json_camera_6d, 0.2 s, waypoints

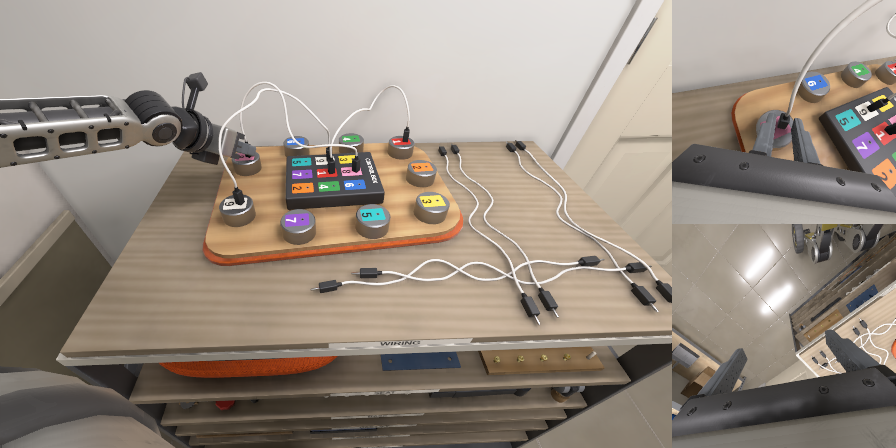R 475 81 107, 0 73 69, -90 -30 32, 110. L -193 -158 646, 36 -2 93, 89 32 -34, 23. Base. Head 26 43. Camera 425, 0 -73 -69
{"right": {"position": [0.475, 0.081, 0.107], "rotation": [-0.440, 0.618, -0.652, -0.898, -0.303, 0.319], "gripper": 0.110}, "left": {"position": [-0.193, -0.158, 0.646], "rotation": [0.292, -0.947, -0.133, 0.886, 0.320, -0.335], "gripper": 0.023}, "base": [0.000, 0.000, 0.000], "head": [0.454, 0.759]}

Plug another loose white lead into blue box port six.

{"right": {"position": [0.475, 0.081, 0.108], "rotation": [-0.440, 0.618, -0.652, -0.898, -0.303, 0.319], "gripper": 0.110}, "left": {"position": [-0.194, -0.159, 0.646], "rotation": [0.292, -0.948, -0.125, 0.886, 0.317, -0.338], "gripper": 0.023}, "base": [0.000, 0.000, 0.000], "head": [0.454, 0.759]}
